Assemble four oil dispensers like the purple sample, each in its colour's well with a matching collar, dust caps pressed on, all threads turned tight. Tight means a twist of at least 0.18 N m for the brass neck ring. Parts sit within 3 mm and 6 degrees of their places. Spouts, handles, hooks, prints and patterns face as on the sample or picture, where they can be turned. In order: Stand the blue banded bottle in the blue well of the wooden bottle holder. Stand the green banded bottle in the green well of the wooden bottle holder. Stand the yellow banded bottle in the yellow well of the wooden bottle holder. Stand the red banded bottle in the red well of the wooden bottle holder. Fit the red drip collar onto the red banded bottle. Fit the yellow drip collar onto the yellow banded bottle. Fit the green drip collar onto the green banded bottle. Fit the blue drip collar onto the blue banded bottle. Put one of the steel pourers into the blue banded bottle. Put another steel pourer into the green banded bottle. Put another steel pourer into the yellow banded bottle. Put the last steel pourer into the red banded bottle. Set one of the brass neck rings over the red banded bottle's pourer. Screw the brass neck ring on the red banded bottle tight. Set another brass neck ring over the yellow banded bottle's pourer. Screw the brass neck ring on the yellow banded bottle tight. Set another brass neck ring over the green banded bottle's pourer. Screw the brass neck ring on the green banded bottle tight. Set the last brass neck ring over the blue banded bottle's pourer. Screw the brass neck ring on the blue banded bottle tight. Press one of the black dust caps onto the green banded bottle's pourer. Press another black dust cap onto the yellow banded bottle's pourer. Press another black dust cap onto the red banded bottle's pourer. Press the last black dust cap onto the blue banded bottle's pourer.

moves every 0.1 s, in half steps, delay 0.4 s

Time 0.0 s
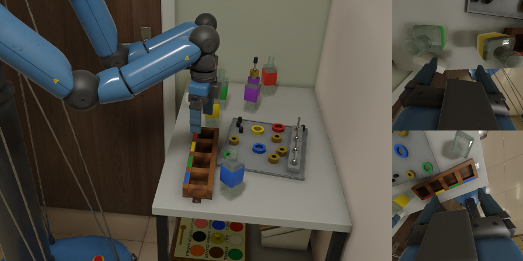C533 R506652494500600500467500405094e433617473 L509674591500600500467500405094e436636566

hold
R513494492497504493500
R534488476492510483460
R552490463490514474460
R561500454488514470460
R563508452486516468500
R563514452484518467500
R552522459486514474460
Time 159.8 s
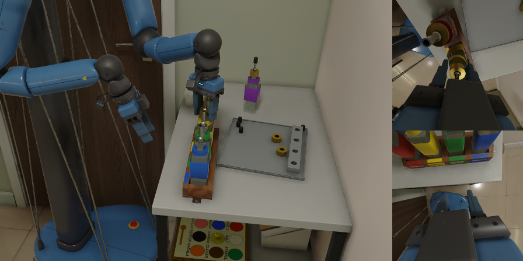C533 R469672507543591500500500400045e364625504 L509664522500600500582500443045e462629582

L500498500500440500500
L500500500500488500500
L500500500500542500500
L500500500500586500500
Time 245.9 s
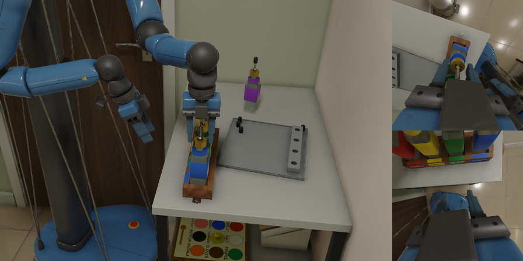C533 R469672507543591500500500400045e364625504 L505656483500600495400500500045e469614556

L561512527484490500500
L560540547480488499500
L553552566478488497483
L543558579482488496500
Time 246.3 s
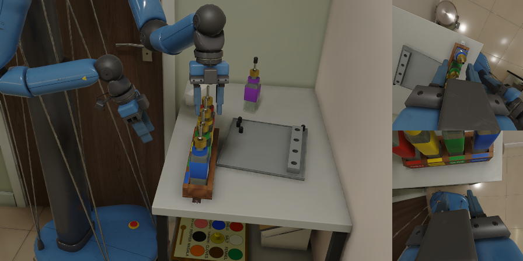C533 R469672507543590500500500400045e364625505 L511637483502597478400500491045e472614558

L537558584486486496500
L530558585492486497500
L528560587498488500500
L526560587500488500500
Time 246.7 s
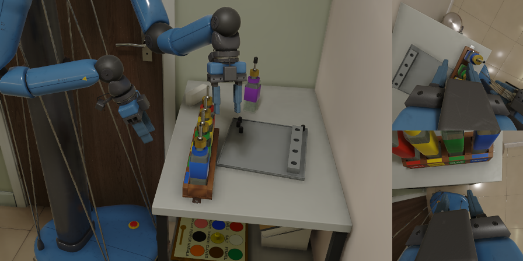C533 R469672507542591500500500400045e364625504 L524644493506593464401499483045e473621570

L526560588502486500500
L524560590502486500500
L522560590500488500500
L522560590500488498500
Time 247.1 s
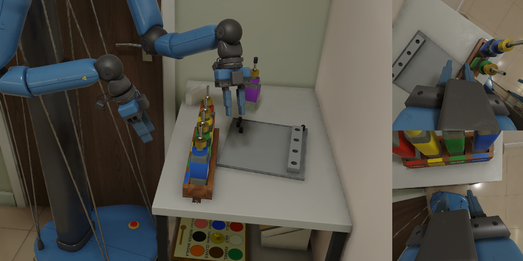C533 R469672507543590500500500400045e364625505 L531657513511590459404500473028e467629586

L522562588502486498500
L520564584502486500500
L520562575500488500500
L515554555500492500500
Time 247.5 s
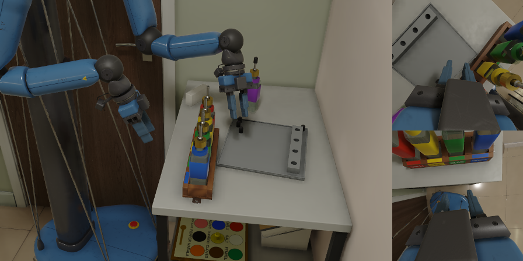C533 R469672507543591500500500400045e364625504 L537670532515591460407499464028e461633596

L509540534500494498500
L504522517
hold
L500500500502500500500
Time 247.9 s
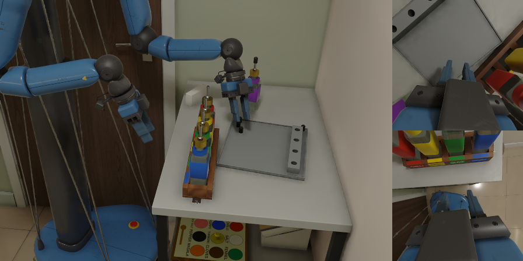C533 R469672507543591500500500400045e364625505 L541684551519591462411499455028e456634602

hold
L500502500
L500520500
L498536500
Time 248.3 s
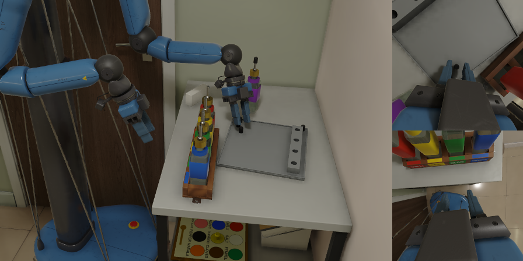C533 R469672507543591500500500400045e364625504 L543690556520590462412500452028e455634603

L500532500
L500520500
L500510500
hold
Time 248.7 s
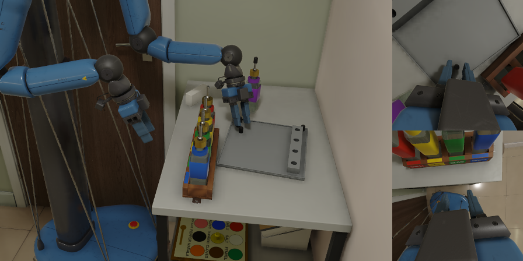C533 R469672507543591500500500400045e364625504 L543692556520591463412500452028e455634603

hold
L500498500500500500478
hold
L500500500
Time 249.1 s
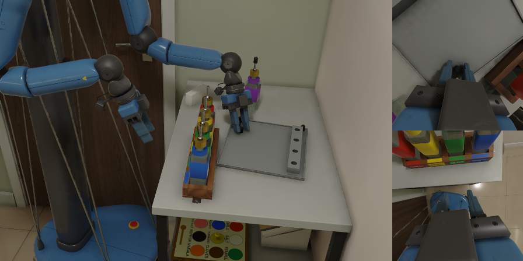C533 R469672507543591500500500400045e364625504 L543697556520591463412500452028e456634603

hold
hold
hold
hold
hold
